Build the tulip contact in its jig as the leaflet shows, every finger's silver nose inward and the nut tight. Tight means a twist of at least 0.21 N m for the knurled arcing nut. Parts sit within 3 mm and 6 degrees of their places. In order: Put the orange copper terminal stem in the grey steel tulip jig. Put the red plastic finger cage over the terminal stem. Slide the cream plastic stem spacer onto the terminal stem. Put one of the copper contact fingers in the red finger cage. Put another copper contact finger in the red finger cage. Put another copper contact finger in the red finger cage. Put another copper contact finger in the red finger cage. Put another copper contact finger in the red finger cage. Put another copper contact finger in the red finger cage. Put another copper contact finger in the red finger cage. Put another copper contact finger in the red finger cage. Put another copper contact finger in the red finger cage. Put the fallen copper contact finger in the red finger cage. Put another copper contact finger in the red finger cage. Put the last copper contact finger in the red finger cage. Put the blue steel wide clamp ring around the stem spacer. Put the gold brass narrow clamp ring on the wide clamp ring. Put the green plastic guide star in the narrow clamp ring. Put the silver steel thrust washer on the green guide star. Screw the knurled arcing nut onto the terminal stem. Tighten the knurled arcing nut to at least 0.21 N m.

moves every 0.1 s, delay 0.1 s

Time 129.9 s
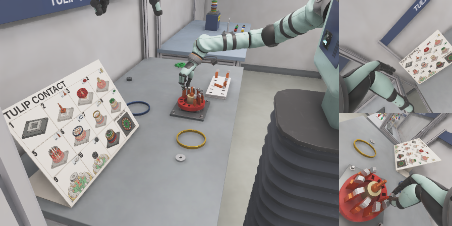C531 R517617501492600500423494436000t513530605i514547606m506538553e608562512 L481516362500600500598500482081t513510603i518411604m503411605e532495292

hold
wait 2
Rt500505498i501495498
Rt500501500i500499500
Rt500499500i500501500
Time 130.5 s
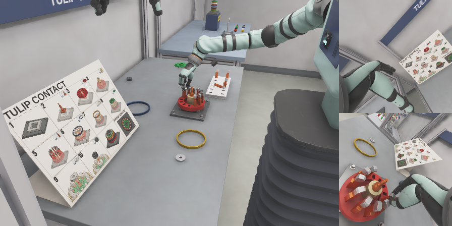C531 R517618501492600500423494436000t513530605i514547606m506538553e608562511 L481516362500600500598500482081t513510603i518411604m503411605e532495292

Rt500498500i500502500
Rt500498500
Rt500497500i499503500
Rt500495500i499505500m500499503
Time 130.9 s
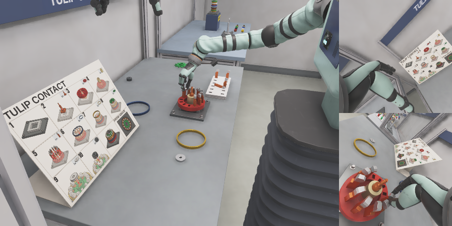C531 R517618501492600500423494436003t513528605i514549606m506538553e608562511 L481516362500600500598500482081t513510603i518411604m503411605e532495292

Rt500495500i499504500m500498504
Rt500495500m500499506
Rt500495500
R502492500500499500500m499501503
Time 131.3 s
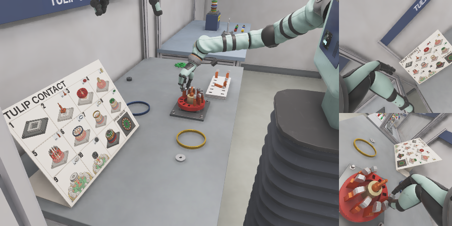C531 R517618501492600500423494436007t513526604i513554606m506536558e608562511 L481516361500600500598500482081t513510603i518411604m503411605e532495292

R504480501500498500500m499501503
R513473509500495500500m500500502
R527473520500491499500t500501500m500500502
R540480529500488498500t500503500i500499499
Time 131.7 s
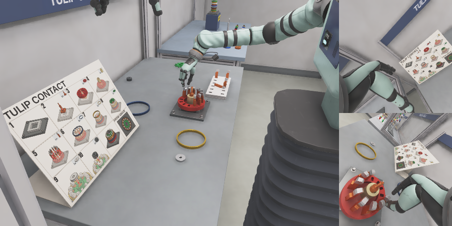C531 R521610504492600500427495432011t513522604i513554606m505537561e613556516 L481516362500600500598500482081t513510603i518411604m503411605e532495292

R547490535500487498500m500500501
R550498538500487498500
R550504538500488497500
R550508537500488497500t500501500
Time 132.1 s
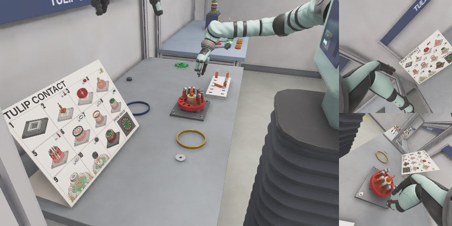C531 R542606519495600500441497419008t513525604i513553605m505537562e625551520 L481515362500600500598500482081t513510603i518411604m503411605e532495292

R550510537500488498500
R549513536501487498500
R548517535501487497500
R539518528501489497500
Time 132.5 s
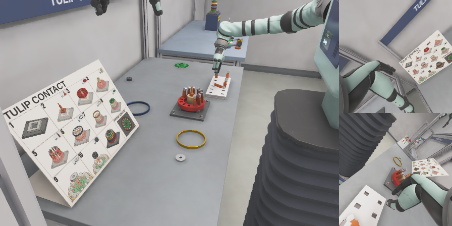C531 R564612535498600499457499410007t513525604i513553605m505537562e631550520 L481516362500600500598500482081t513510603i518411604m503411605e532495292

R526518518501491498500
R515514510501493499500
R507506504
hold
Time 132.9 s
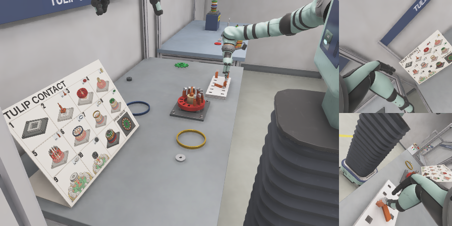C531 R574619542500600500468499405007t513525604i513553605m505537562e628552519 L481516362500600500598500482081t513510603i518411604m503411605e532495292

R501499499
hold
hold
hold
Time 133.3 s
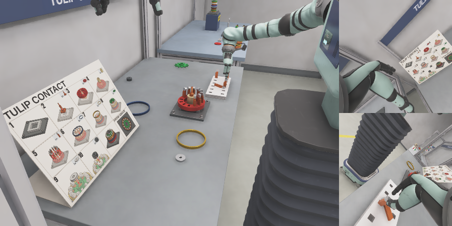C531 R574620542500600500469500405007t513525604i513553605m505537562e628552519 L481516362500600500598500482081t513510603i518411604m503411605e532495292

R501505500499500501500t500504500i500497500
R502511501497500503500
R501509500t500504500i500496500
R500504500t500504500i501496500
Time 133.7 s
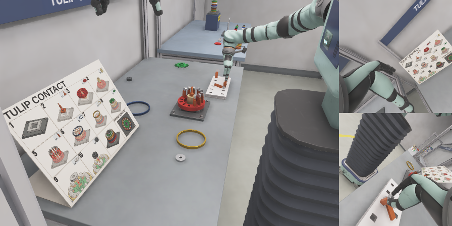C531 R574623543497600497469496405002t513529604i513550605m505537562e626555518 L481516362500600500598500482081t513510603i518411604m503411605e532495292

R501501499t500504500
Rt499500500i500501500
R501499499t500504499i500496499
Rt501507497i501492497m500500497
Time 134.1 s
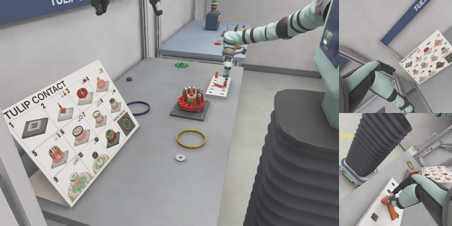C531 R574624543497600497469497405000t513530605i513549605m505537562e625555518 L481516362500600500598500482081t513510603i518411604m503411605e532495292

Rt501508497i501491497
Rt501509497i501491497
R501498499m500500497
R501496499
R501488499m500500497
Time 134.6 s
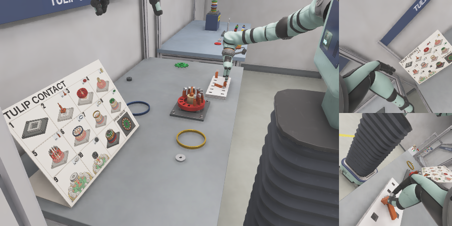C531 R574624543498600497469497405000t513531604i513548605m505537558e625555518 L481516362500600500598500482081t513510603i518411604m503411605e532495292

R499477497
R489466489
R477460480m500500498
R465462470500500499500
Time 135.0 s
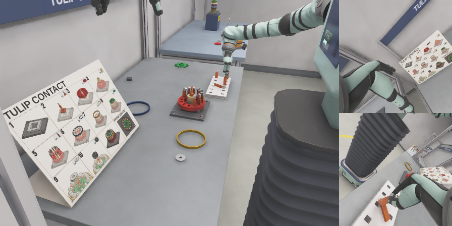C531 R570613540498600498469497405000t513531604i513548605m506537556e629549520 L481515362500600500598500482081t513510603i518411604m503411605e532495292

R456469463
R452475460500500500500m500500498
R451480459500499500500
R450484458
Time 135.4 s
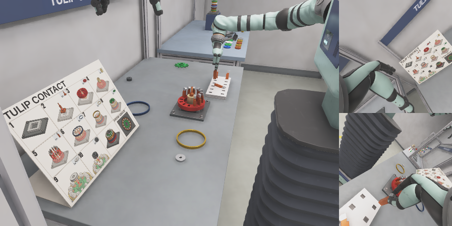C531 R551601524499600499469499405000t513531604i513548605m506537554e619548521 L481516362500600500598500482081t513510603i518411604m503411605e532495292

R450487457
R450491457500500500500
R450496458501499500500
R455504462
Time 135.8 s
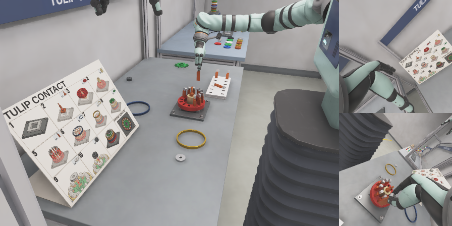C531 R528597507501600499470499405000t513531604i513548605m506537553e600550515 L481516362500600500598500482081t513510603i518411604m503411605e532495292

R463513468
R479520481
R494523494501500501500
R502515500
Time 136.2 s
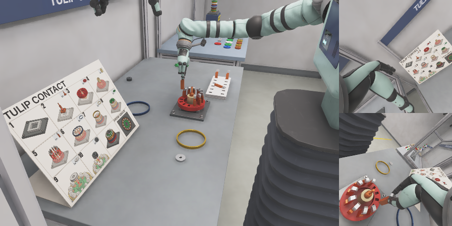C531 R514604496501600499471500404000t513531604i513548605m506537553e589555508 L480516361500600500598500482081t513510603i518411604m503411605e532495292

R502505501
hold
hold
R501498499
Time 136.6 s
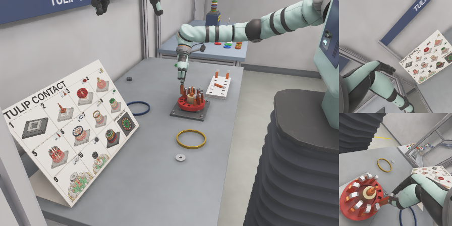C531 R514608496500600500471500404000t513531604i513548605m506537553e589555507 L481515362500600500598500482081t513510603i518411604m503411605e532495292

hold
R501499500500501500500
R502505501498503502500
R502510501497505504500
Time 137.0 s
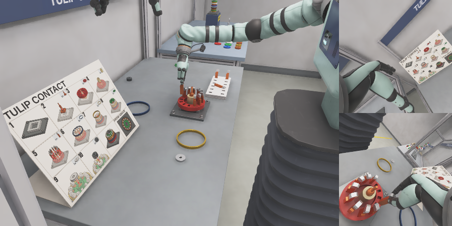C531 R514608496500600500470500405000t513531604i513548605m506537553e590556507 L481516361500600500598500482081t513510603i518411604m503411605e532495292

R502510501498504504500
R502507500
R501504500
R500501500
